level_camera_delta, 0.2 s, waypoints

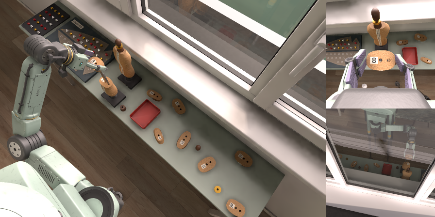R -292 686 508, 33 84 44, 73 7 -68, 75. Base. Camera 1006, -2 92 40, 100 2 0

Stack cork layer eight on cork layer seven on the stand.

R500510499500500500497
